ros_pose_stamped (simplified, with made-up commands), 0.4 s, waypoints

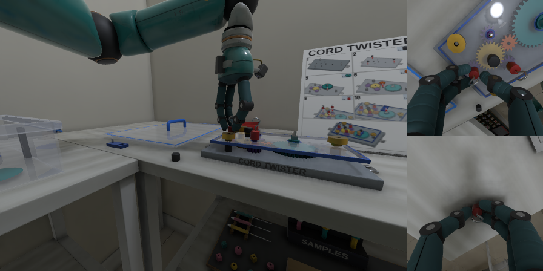R 484 -430 20, 0 -1 -100, 81 -59 1, 10, tips 0 -13 146, 12 14 146, -12 14 146. L 481 139 61, -1 1 -100, -66 -75 0, 11, tips 0 16 146, 12 -14 147, -12 -11 147. Base. Head 28 12. Camera 169 44 102, 86 46 -21, 47 -88 0
right_pose: {position: {x: 0.4841, y: -0.4297, z: 0.0203}, orientation: {x: 0.891, y: 0.455, z: -0.001, w: 0.004}}
right_gripper: {position: 0.0103}
right_thumb: {thumb_x: 0.0000, thumb_y: -0.0134, thumb_z: 0.1456}
right_index: {index_x: 0.0115, index_y: 0.0138, index_z: 0.1465}
right_middle: {middle_x: -0.0115, middle_y: 0.0143, middle_z: 0.1464}
left_pose: {position: {x: 0.4809, y: 0.1388, z: 0.0610}, orientation: {x: -0.936, y: 0.352, z: 0.008, w: 0.003}}
left_gripper: {position: 0.0113}
left_thumb: {thumb_x: 0.0000, thumb_y: 0.0157, thumb_z: 0.1456}
left_index: {index_x: 0.0115, index_y: -0.0144, index_z: 0.1467}
left_middle: {middle_x: -0.0115, middle_y: -0.0111, middle_z: 0.1465}
base: {forward: 0.0000, left: 0.0000, turn_left: 0.000}
head: {pan: 0.489, tilt: 0.208}

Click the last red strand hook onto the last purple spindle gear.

right_pose: {position: {x: 0.4851, y: -0.4221, z: 0.0385}, orientation: {x: 0.887, y: 0.463, z: -0.001, w: 0.004}}
right_gripper: {position: 0.0000}
right_thumb: {thumb_x: 0.0000, thumb_y: -0.0086, thumb_z: 0.1441}
right_index: {index_x: 0.0115, index_y: 0.0099, index_z: 0.1466}
right_middle: {middle_x: -0.0115, middle_y: 0.0111, middle_z: 0.1458}
left_pose: {position: {x: 0.4810, y: 0.1395, z: 0.0827}, orientation: {x: -0.936, y: 0.352, z: 0.008, w: 0.003}}
left_gripper: {position: 0.0609}
left_thumb: {thumb_x: 0.0000, thumb_y: 0.0411, thumb_z: 0.1457}
left_index: {index_x: 0.0115, index_y: -0.0397, index_z: 0.1467}
left_middle: {middle_x: -0.0115, middle_y: -0.0395, middle_z: 0.1465}
base: {forward: 0.0001, left: -0.0002, turn_left: 0.000}
